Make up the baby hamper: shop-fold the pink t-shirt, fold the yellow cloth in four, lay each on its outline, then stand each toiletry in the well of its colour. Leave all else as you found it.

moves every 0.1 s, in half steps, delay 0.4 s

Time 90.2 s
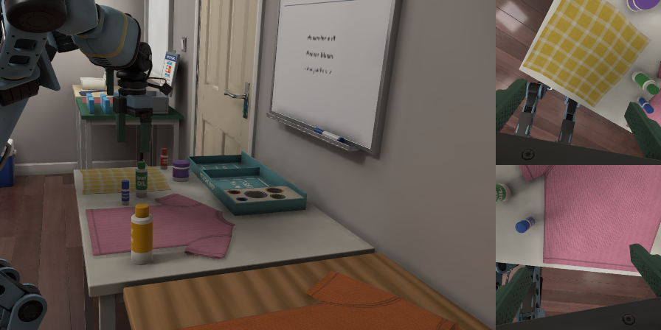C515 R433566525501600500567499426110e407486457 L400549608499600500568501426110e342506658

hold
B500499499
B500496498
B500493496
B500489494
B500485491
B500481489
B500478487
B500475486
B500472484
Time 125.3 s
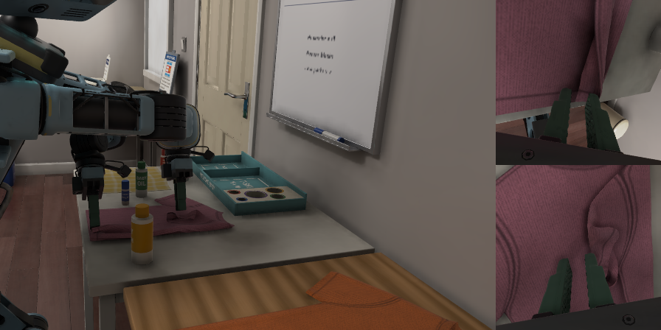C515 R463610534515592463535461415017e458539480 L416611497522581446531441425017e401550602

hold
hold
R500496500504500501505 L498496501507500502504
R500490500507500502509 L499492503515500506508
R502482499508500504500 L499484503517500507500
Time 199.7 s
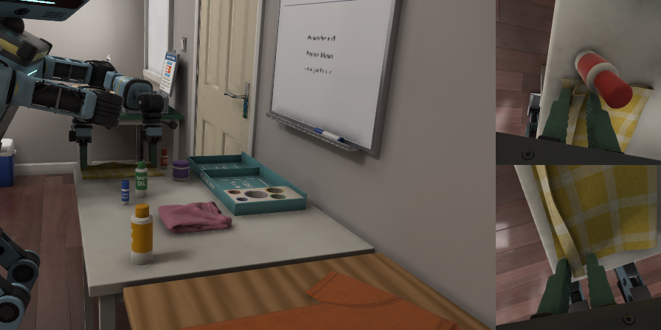C515 R368611620508597479537478410019e402551564 L420613640508597479537478410018e357540698

R500498500515500507507 L499498498515500506507
R502498499515500507500 L499498498515500506500
R500498500515500506507 L500498500515500507507
R500498500515500506500 L500500500515500507500
R500498500515500506500 L500500500515500506500
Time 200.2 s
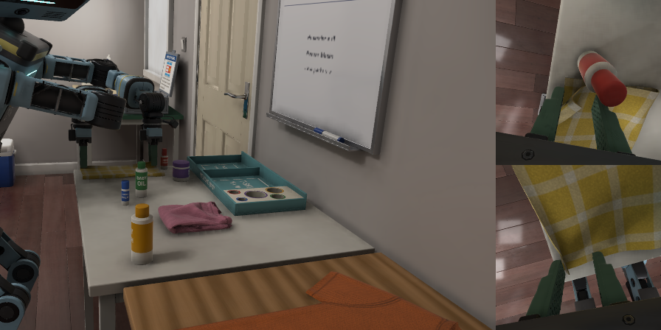C515 R368611620505599489538488408032e405552560 L420612641504599489538489408032e361538695

R500500500510500505500 L498500501510500503500
hold
L499500503
hold
R500500500500500500497 L500500500500500500497
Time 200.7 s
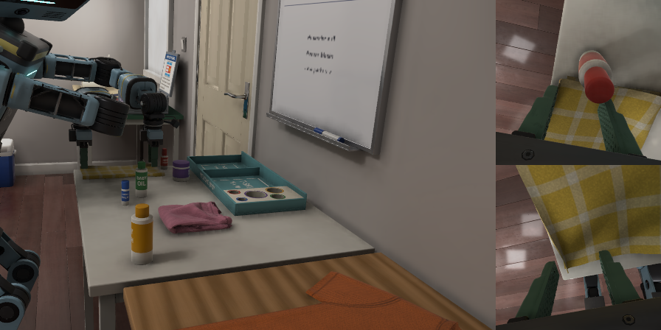C515 R368610620499600503539503408046e409554553 L420612641499600503538503408046e366536690

R498502501 L501502502
R498504505 L499504504503500501500
R496508508503502501500 L496508508
R495510510503502501497 L494508508503500501497
R494508513503500501500 L496508512504500501500
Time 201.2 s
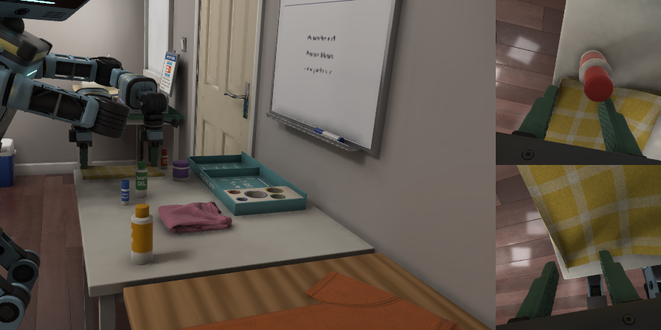C515 R368610620498600505539505408046e409554551 L420611641498600505538505408043e366536690

R494506513503500501500 L496506512
R494504513 L494504513
R494502513502500499497 L494502513501498502496
R493502515 L494502513
R493502517500500500500 L494502513500500500500
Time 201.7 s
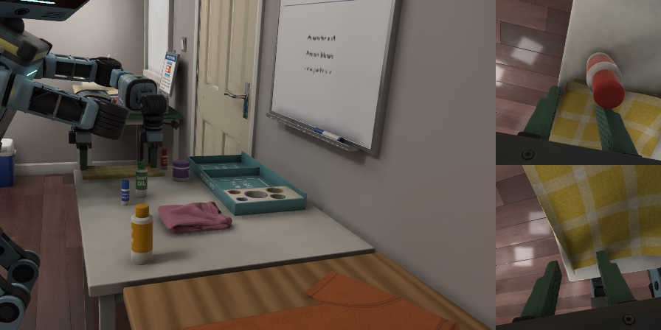C515 R367612622497600506538507408040e408556553 L419613643497600507538507408040e366537690

R493500517 L494500515
R493500515500500500496 L495500517500500500497
R494500515e494494513 L494500515e493492509
R496500512e494492513 L494502513
R497500510 L496500512
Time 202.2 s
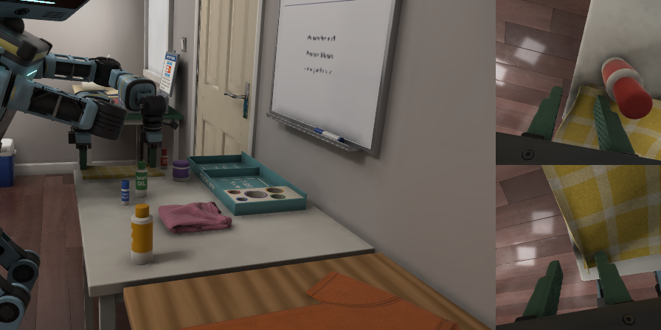C515 R365613626497600508538508408037e406557556 L418614646497600508538509408036e364537692

R498500507 L495498510
R499490503 L492488507
R499476498 L491474505
R501464496 L489460504
R502458495 L485454501
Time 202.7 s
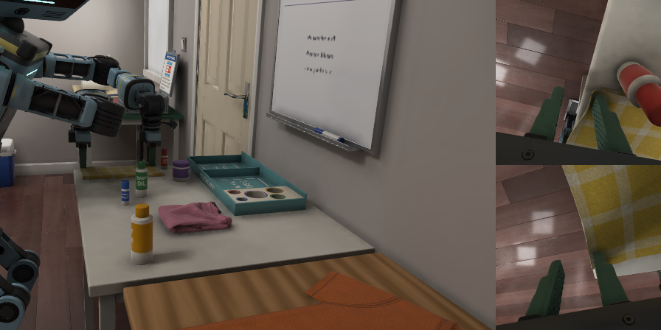C515 R364613630497600507538508408033e404556559 L416614650497600508538509408033e362535694

R501462497 L487458500
R501472497 L491468499
R502484499 L496482499
L500494500
R500500500
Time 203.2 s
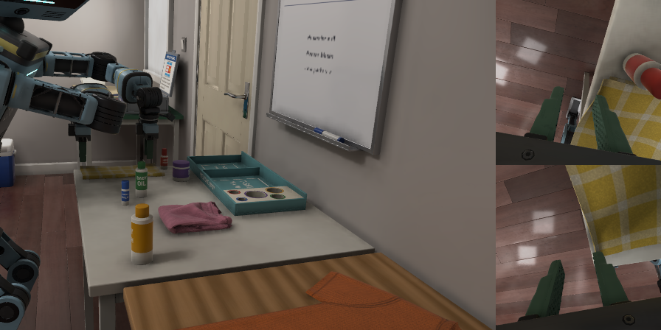C515 R364606629497600508538508408033e405553559 L413606652497600508538509408033e359532697

hold
R500500500500498500500
R501500497502490499500 L497500499497490499500
R504498492504480499500 L497498497493478498500
R508496487504474499500 L494496496493474498500
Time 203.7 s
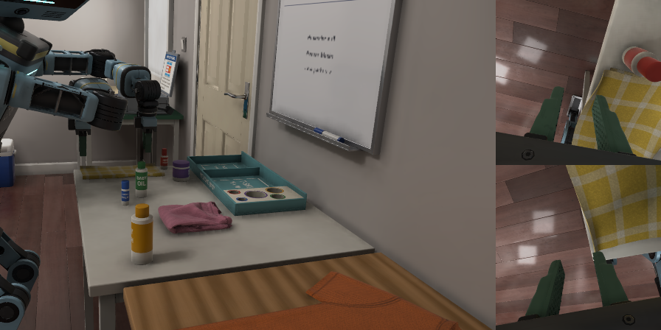C515 R364602629497600508538508408033e406551559 L412602652497600508538509408033e358530698

R511496482504474499500 L490492497493474498500
R510494475503474497500 L488490496493474498500
R513494470503474497500e522486471 L485490494493474498500
R516494467504474499500 L483490493493474498500
R519492464504474499500 L482488491493474498500e483494512
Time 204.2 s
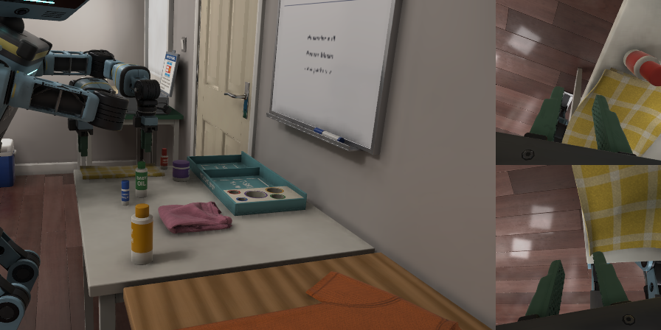C515 R365601627496600509551510415033e407551557 L411601651497600504552505414033e357530699

R518492462504474499500 L482488491493474498500e483490512
R520492459503474497500 L478488491493474498500
R520494459503474497500 L476490491493474498500
R519492464504474499500 L478488491492474496500
R517494464504474499500 L478492491493474498500
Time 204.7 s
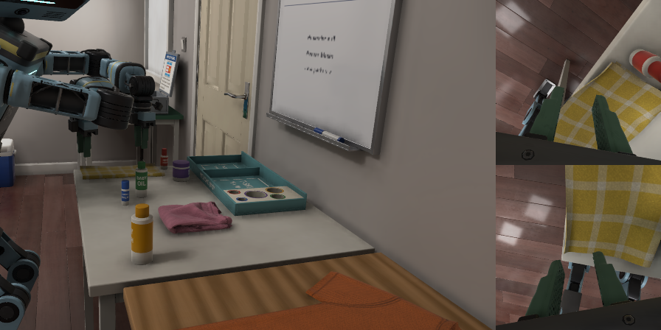C515 R369599619496599512571511430033e412548548 L407598649499600497571498430033e352530703

R518496466504474499500 L475494490493474498500
R515498471503474497500 L477496489491474499500
R515498476503474497500 L477496489491474499500
R514498478503474497500 L476498485494476500500
R514500480503474497500 L474502479494476500500
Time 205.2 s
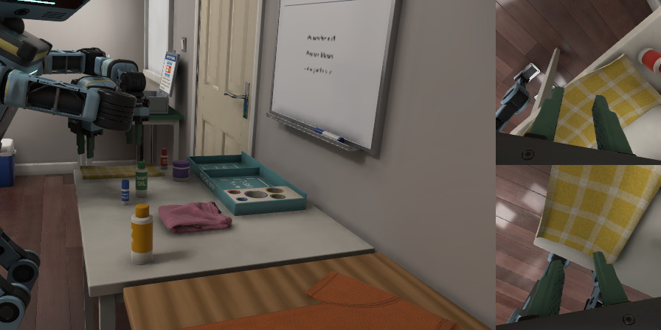C515 R374598608495599514586512450033e417546536 L401596647503600491586493449033e347529707

R512504481504474494500e506488475 L473504471492474501500
R515504482504476494500 L471506466492474503500
R515504482504476494500 L469508460492476503500
R515506482504474494500 L467510454492476503500
R516506484504474494500 L468510450492476501500e514506491
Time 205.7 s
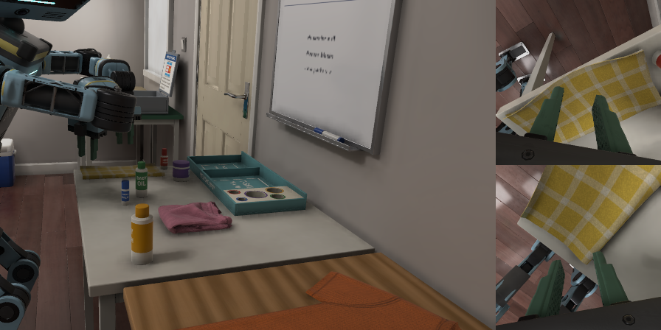C515 R378598602494599516596510473033e420545528 L394595642507599485595489472033e342530709

R516506484504476494500 L470512449492474501500
R514508485504476494500 L470512449492474503500
R512508487502474495500 L470512449492476503500
R513506489504474494500 L475510452492476501500
R511504490504474494500 L476510455490474501500
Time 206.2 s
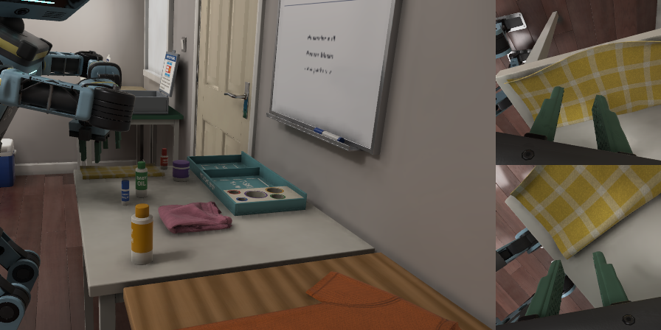C515 R382599598496598518600506494033e421543520 L387597632509598481599490493033e343533709

R509504490504474494500 L481508462492474503500
R508504493504476494500 L483506470492474503500
R505504496504476494500 L490504476492476501500
R504502499504476494500 L493504486492476501500
L497502492
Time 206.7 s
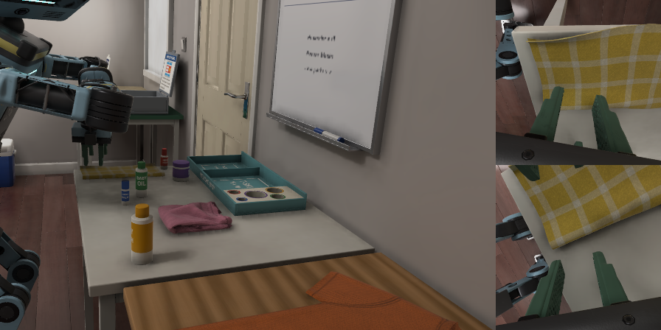C515 R385600594496598521598500520033e421543514 L379600618513596476598492520033e348538705

R500500500499496498500 L499500498
R500500500500498500500 L500500500500500500500
L501500502
hold
B499501500
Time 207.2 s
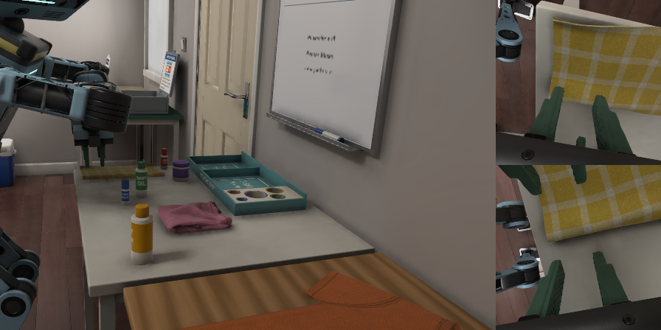C515 R386601593496597523593495537033e421542511 L376601613517595473593494537033e350542703

B496505500
B490513501
B484520501
B482521501
B486517501
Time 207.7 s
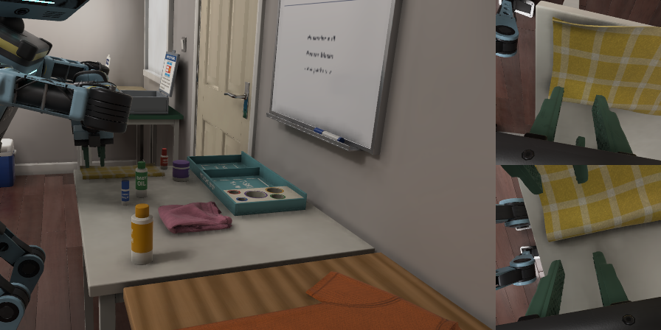C515 R386601593496597523592495538033e421542511 L376601613516595473593494537033e350542703

B493508501
hold
hold
hold
hold
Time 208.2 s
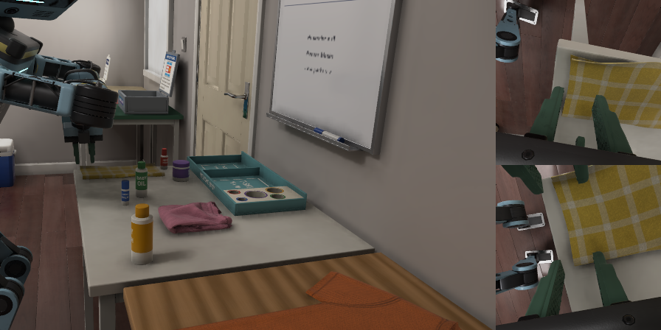C515 R376601600496597523592495538033e412542518 L366601620517595473593494537033e340542710

R498500501
hold
hold
R500504500 L500504500
R501510502 L500510500
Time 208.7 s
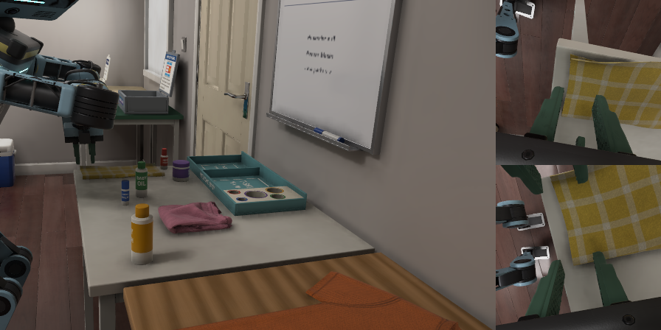C515 R376601600496597523592495538033e412542518 L367601620517595473593494537033e339542710

R503518501 L498518501
R503522501 L498524501
R502526499 L498530501
R503528501 L500532500
R503528501 L499530503
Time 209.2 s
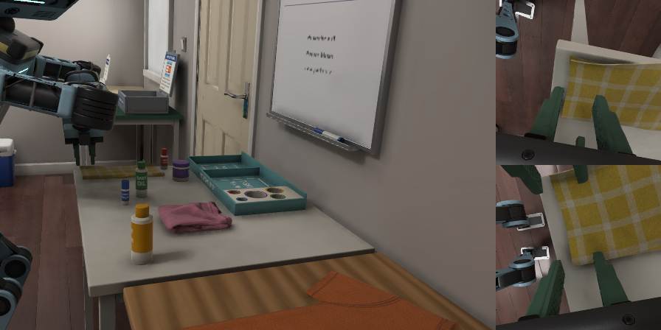C515 R377603600496597523592495538033e412543518 L367603620517595473593494537033e339543710

R501526502 L499526503
R501520502 L498520501
R500512500 L500514500
R502506499
L500502500501498502500
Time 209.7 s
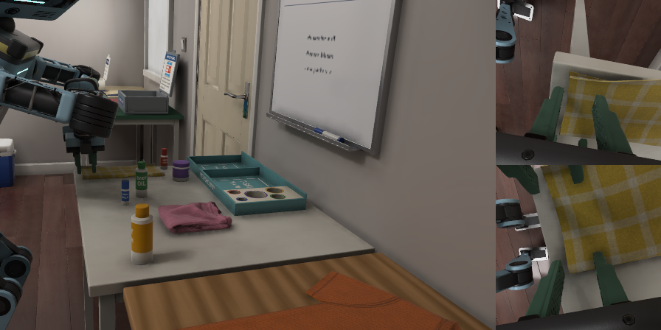C515 R377609600496597523592495538033e411547518 L366610621517595473593494537033e338547710

hold
L502500499500500500500
hold
L500500500
R500502500 L500502500
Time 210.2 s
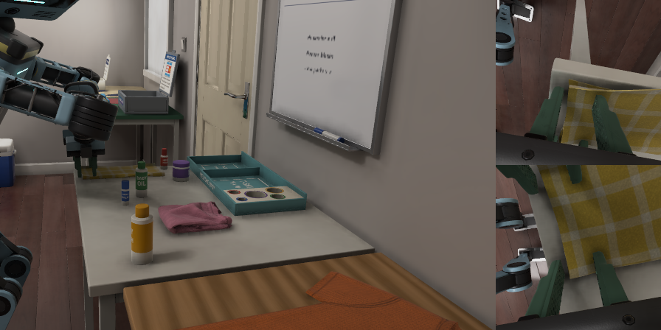C515 R377612601496597523592495538033e410549518 L366613621516595473592495538033e338549710

R498504501 L500504500
R498506501 L499506498
R501506502 L501504497
R501506502 L502504499
R498506501 L502504499
R498506501 L499506498
R501504502 L501506497500500500497
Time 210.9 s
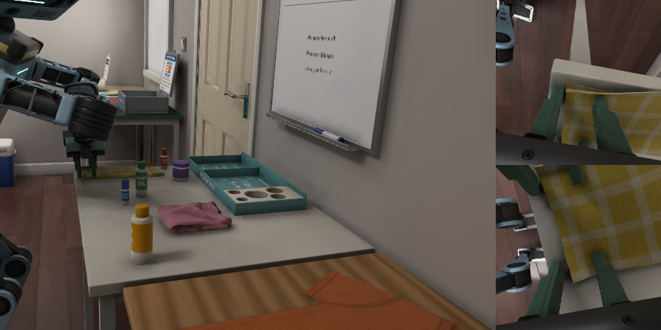C515 R377613601496597523592495538033e410549518 L366614620516595473592495538033e338550709

R501504502 L502504499500500500508
R500506500
R500506500 L500504500
hold
hold
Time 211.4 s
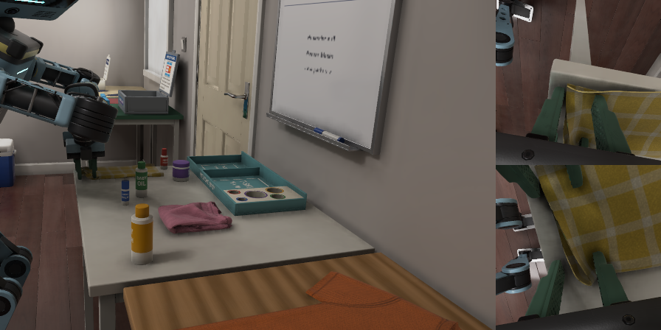C515 R377614601496597523592495538033e410550518 L366614620516595473592495538032e338550709

hold
hold
R500504500
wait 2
R501506502500500500495 L502506499500500500496
R503506501
R504506501498500501494 L504504501500500500496
R504506501499500503500 L505504502
R504506501499500503496 L505504502500500500497
R505506502 L505506502
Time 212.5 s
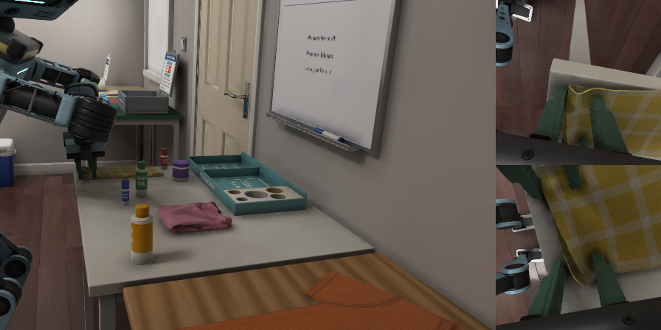C515 R377614601497597523592494538029e410550519 L366614620517595473592494538028e338551709

R504506501500502500497 L505506502501500502496
R505506502 L505504502
R504506501500500500496 L503506503501500502496
R507506502 L505506502
R504506501498500501496 L505506502500500500496
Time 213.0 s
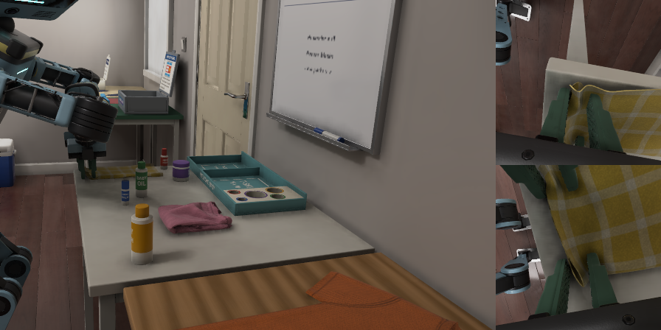C515 R378614602496597523592495538018e410550519 L368614620517595473592494538018e338550709

R507506502 L506506504
R504506501499500503497 L504506505500500500497
R507506502 L506506504
R506506500500500500500 L506506504501498502497
R507506502 L506506504
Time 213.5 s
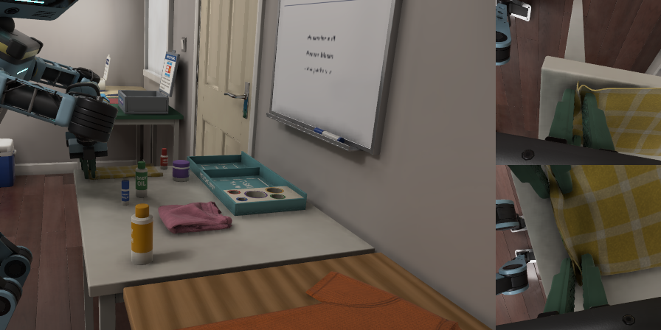C515 R379614602497597523592494538010e410550519 L369614621517595473593494538011e338550709

hold
R504506501500500500490 L503506503
hold
hold
hold
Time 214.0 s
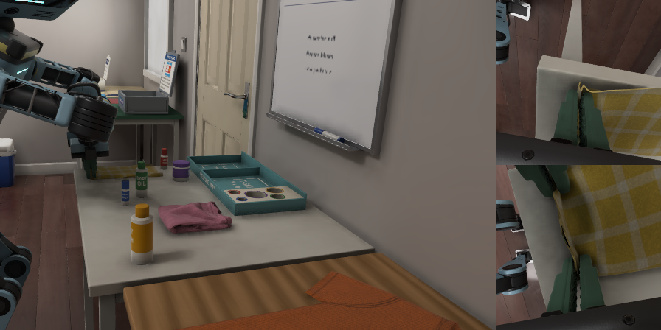C515 R380614602496597523592495538006e410550519 L369614621517595473592495538004e338550709

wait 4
R502508499
hold
hold
R502506499
hold
hold
hold
R502508499
hold
hold
R502506499
hold
hold
hold
R502508499
hold
hold
R502506499
hold
hold
hold
R502508499
hold
hold
R502506499
hold
hold
hold
R502508499
hold
hold
R502506499
hold
hold
hold
R502508499
hold
hold
R502506499
hold
hold
hold
R502508499
hold
hold
R502506499
hold
hold
hold
R504502499498502501500 L503500503
R506494500 L505494502501500502500
R510484503499500503500 L508484504499500503500
R510474503 L508474504
R510470505499500503500 L510470505499500503500
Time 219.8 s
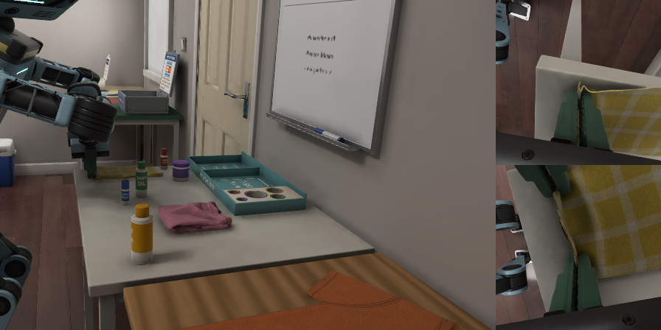C515 R380614603496597523592495538003e410550519 L370614621517595473592495538004e338550709

R512472504 L510472505
R512476504499500503500 L512474504
R512478504 L512478504499500503500
R515478506499500503500 L513480506
R517480507 L515480507
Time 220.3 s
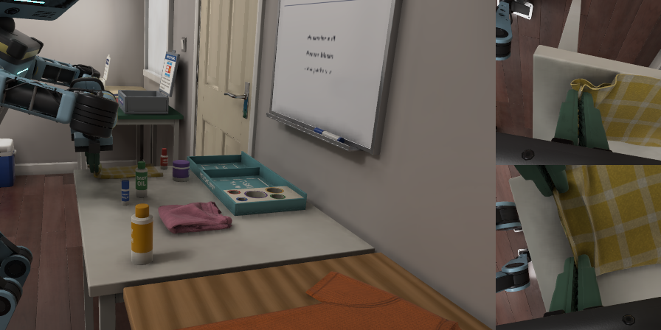C515 R383608603494597522593497538003e411547519 L372609622515595472592497538004e338547710

R518480509 L517478507499500503500
R520480508499500503500 L520478508
R524478509 L525478510499500503500
R527478512499500503500 L527478512e504478501
R532478512499500503500 L532478512499500504500
